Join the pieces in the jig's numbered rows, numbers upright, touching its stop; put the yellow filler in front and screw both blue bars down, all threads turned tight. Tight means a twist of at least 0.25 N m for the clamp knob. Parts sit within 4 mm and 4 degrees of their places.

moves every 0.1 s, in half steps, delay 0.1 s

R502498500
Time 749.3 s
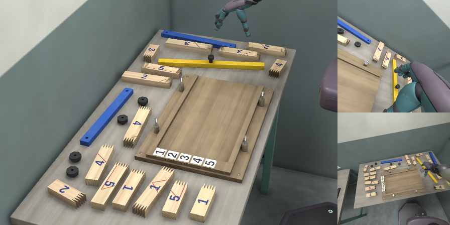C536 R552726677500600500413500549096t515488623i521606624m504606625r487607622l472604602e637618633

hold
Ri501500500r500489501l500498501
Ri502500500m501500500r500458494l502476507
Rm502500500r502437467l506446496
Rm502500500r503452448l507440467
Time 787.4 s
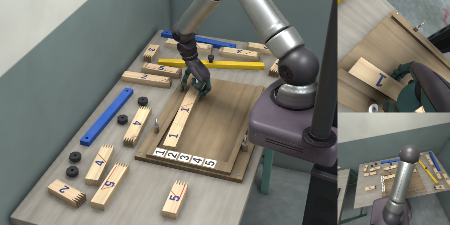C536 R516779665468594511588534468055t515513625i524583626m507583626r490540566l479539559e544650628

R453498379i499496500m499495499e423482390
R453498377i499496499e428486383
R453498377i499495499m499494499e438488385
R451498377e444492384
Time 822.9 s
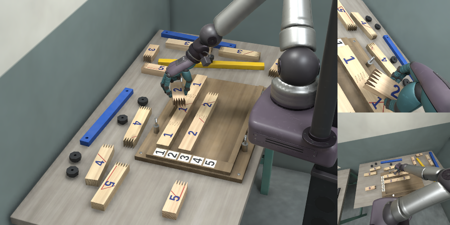C536 R504762636500600500400500496035t516521624i524571625m507571625r490543556l478542551e592649642

R604500610500530500500
R604500610500530500500t506540485
R604498610500530500500
R602500608500530500500
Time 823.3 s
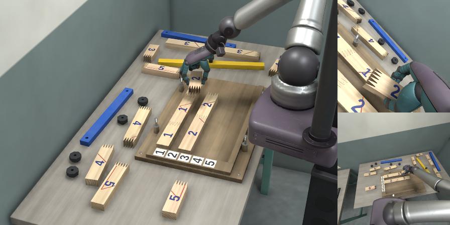C536 R520762654500600500401500513036t517521624i524571625m507571625r490543556l478542551e614655642

R600504607500530500500e593542475
R592522598500526500500e571544485
R580544584500522500500e549548496
R555572558500516498500e520546513
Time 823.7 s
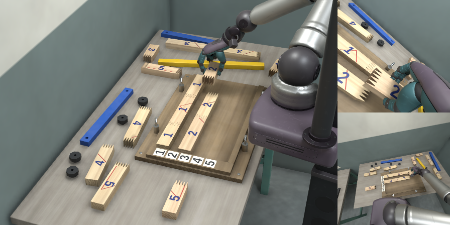C536 R536764671499600499404500528035t518520624i524571625m507571625r490543556l478542551e630662638

R533588534502510498500
R514582514t503540484m498481493
R506566503
R502540498
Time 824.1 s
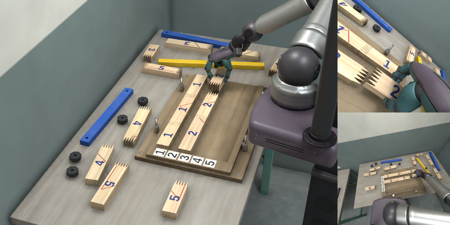C536 R541777677500600500406500534035t518520624i524571625m507571625r490543556l478542551e632670641

hold
hold
hold
Rt502540485
hold
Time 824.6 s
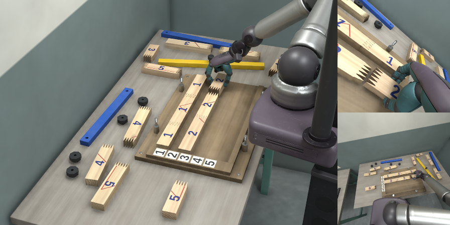C536 R542781677500600500406500534035t518521624i524571625m506571625r490543556l478542551e630672643

hold
R498498498
R497500495
hold
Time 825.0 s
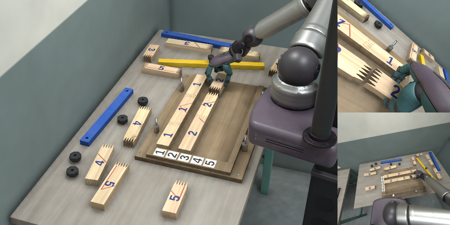C536 R542781677500600500406500534035t517521624i524571625m506571625r490543556l478542551e630671643

hold
hold
hold
R501504496
R499508496498498498500t502540485
